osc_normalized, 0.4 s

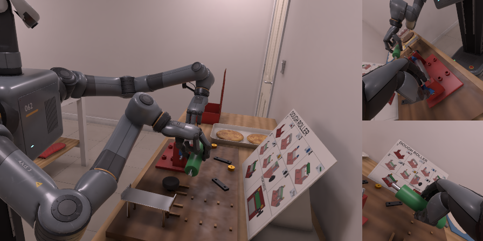R 596 -31 154, 38 0 -93, 90 -23 37, 32, tips 18 22 124, 26 70 125, 6 70 124, -14 43 57. L 597 274 129, -1 2 -100, 26 97 1, 22, tips 17 -25 124, 25 -64 125, 6 -63 125, -13 -42 56. Camera 522 -720 509, 3 94 -33, 100 0 7

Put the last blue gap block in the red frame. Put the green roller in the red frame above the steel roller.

[-0.057, 0.628, 0.220, 0.002, -0.147, -0.013, 0.64, -0.009, 0.004, 0.001, 0.000, 0.000, 0.000, 0.000, 0.000, 0.000, 0.000, 0.000, 0.000, 0.177, 0.100, 0.410, -0.235, -0.006, 0.273, 0.28, 0.000, 0.023, 0.000, 0.007, -0.045, 0.000, 0.000, -0.045, 0.000, 0.000, 0.011, 0.048]
